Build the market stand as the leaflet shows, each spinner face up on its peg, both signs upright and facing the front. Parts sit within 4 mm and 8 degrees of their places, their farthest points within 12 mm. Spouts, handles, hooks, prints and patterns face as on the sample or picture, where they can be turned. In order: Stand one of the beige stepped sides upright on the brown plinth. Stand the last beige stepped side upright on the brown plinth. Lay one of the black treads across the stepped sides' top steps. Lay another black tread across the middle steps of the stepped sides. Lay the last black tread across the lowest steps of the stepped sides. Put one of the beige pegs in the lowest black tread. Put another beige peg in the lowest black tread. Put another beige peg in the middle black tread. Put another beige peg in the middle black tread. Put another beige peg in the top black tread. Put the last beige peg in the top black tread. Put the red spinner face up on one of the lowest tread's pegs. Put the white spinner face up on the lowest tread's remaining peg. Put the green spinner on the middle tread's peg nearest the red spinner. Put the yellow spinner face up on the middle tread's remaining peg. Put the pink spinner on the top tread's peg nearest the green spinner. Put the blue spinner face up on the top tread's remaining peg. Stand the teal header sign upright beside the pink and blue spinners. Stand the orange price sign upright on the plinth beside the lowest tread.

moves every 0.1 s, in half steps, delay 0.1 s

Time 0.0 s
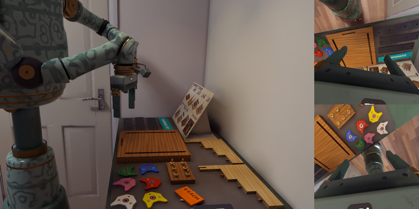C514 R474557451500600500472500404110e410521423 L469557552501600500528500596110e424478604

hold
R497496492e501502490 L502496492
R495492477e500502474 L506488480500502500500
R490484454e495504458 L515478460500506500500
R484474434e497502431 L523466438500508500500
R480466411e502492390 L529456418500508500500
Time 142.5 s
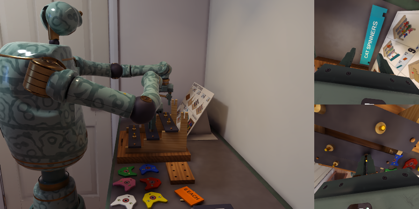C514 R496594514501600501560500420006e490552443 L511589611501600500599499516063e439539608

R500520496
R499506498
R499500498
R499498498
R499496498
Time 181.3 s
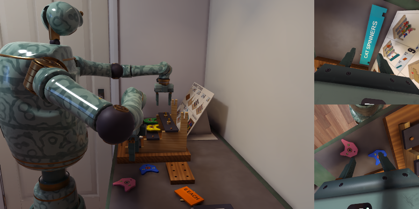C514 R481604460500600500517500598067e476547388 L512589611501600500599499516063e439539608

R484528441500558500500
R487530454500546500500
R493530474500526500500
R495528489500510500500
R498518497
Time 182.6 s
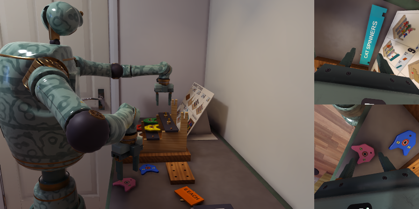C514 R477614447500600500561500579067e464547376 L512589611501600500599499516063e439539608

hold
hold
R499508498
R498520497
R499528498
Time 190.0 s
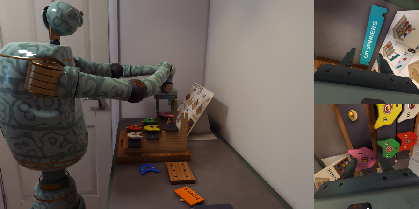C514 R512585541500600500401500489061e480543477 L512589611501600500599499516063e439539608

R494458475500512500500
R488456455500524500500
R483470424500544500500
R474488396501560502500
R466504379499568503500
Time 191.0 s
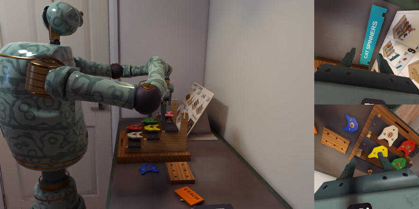C514 R500578498501600501428500569064e493540430 L512589611500600500599500516063e439539608

R471524393499562503500
R475542412499552503500
R482560438498536501500
R488574463498522501500
R494584483
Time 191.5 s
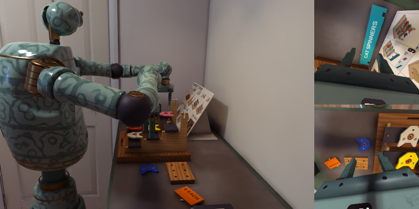C514 R494588475500600501466499594064e487541404 L512589611501600500599499516063e439539608

R497588495
R497586499e478564502
R498580501500500500500
R500560500
R500540500
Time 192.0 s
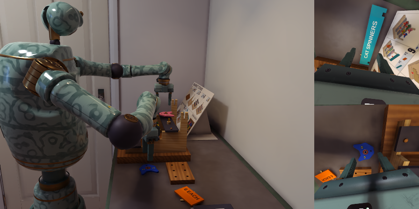C514 R493611474499600500468499595064e481556402 L512589611501600500599499516063e439539608

R499520498
hold
hold
hold
R500508500
R500518500499502498500
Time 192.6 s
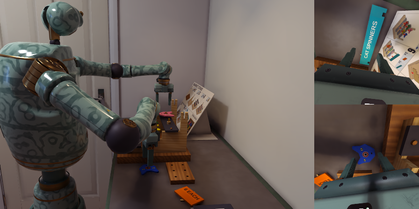C514 R493614474500600501468499595064e480559402 L512589611501600500599499516063e439539608

R500526500
R501530502
R498528501
R498522501
R499512498
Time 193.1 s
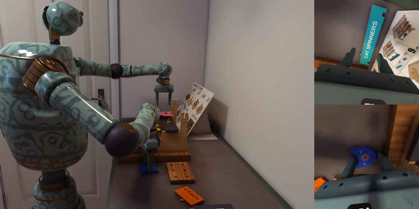C514 R494621474500600500469500595064e478563403 L512589611500600500599499516063e439539608

hold
hold
hold
R498498501500500500460
R498498501500500500460
R500500500500500500460
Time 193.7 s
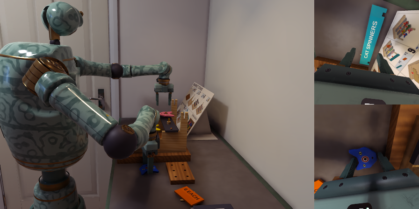C514 R493622474500600500469500595059e477564403 L512589611501600500599499516063e439539608

R500500500500500500490
R500492500500500500490
R499478498500500500490
R499456498
R499438498
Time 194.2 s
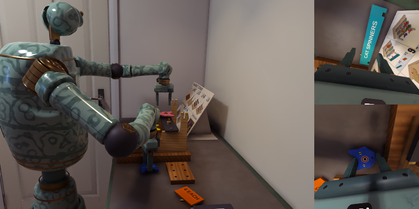C514 R493619474500600500469500595053e478563403 L512589611500600500599499516063e439539608

R501416502
R500394504500496500500
R507388515498486501500
R515396531498470501500
R523418552499452503500
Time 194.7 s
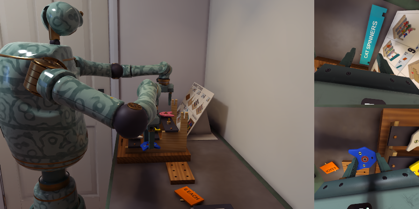C514 R495595476501600500462500593053e485549403 L512589611501600501599499516063e439539608

R531442568501440502500e529484572
R535460575500432500500
R535466575502430499500
R535466575502430499500
R535466575502430499500
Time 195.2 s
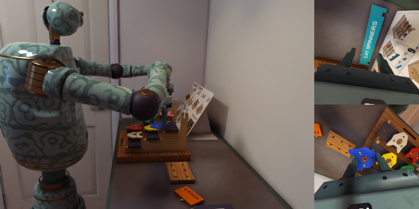C514 R503581494499600500418500557053e492543422 L512589611500600501599499516063e439539608

R537466574501430497500
R537468574501432497500
R531480568502438499500
R524500553502450499500e489506561
R516518533502468499500
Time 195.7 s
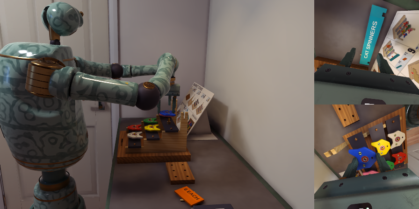C514 R512574513499600499400499500053e493541445 L512589611501600500599499516063e439539608

R509528514502486499500
R504526502502496499500
R500514500
hold
hold
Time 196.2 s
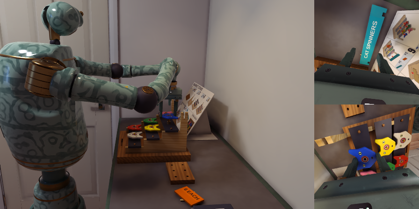C514 R514579516500600500401500489053e491545450 L512589611500600500599499516063e439539608

hold
R500504500499500498500
R500508500
R500510500
R499512498
R499514498
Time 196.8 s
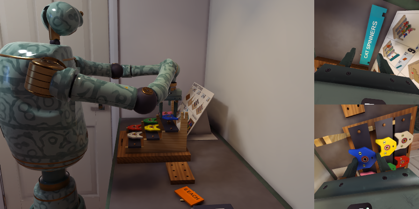C514 R514581516500600500401500489053e490546450 L512589611501600500599499516063e439539608

R500516500
R500514500
R499510498
R497504499
hold
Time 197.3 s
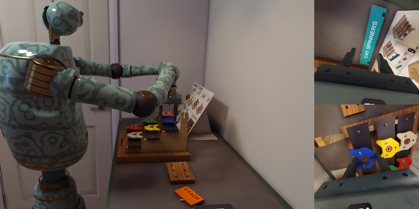C514 R514584516500600500401500489053e489549450 L512589611500600500599499516063e439539608

hold
hold
R500502500500500500510
R500502500500500500508
hold
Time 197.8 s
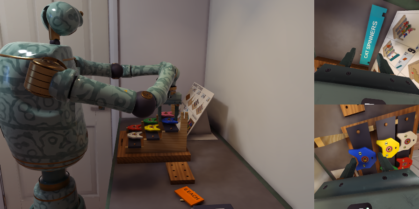C514 R514585516501600500401501489063e489549450 L512589611500600500599499516063e439539608

hold
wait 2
R499482498 L502512499500500500510
R499464498 L504530500
R499438498 L510552501
R500418496500504500500 L515570502
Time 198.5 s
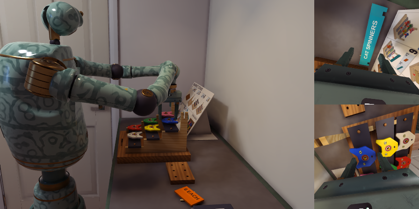C514 R514581516501600500401501489061e490547450 L512592611500600500599500516073e440540607

R503408479500516500500 L517578501
R506412461500530500500 L514576500
R511440434500546500500 L509558499
R515470415500560500500 L502538499
R517490407499568503500 L500516500
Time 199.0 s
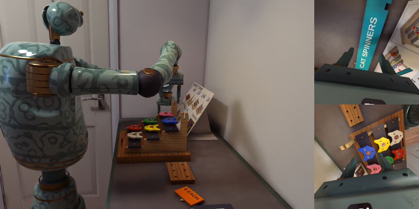C514 R516561508501600500400501510061e494529442 L516610612500600500599500516073e445548599

R517496404499572503500
R517500404500572500500 L500500500
R517500404500570500500
R517500404500570500500
R516500405501570502500
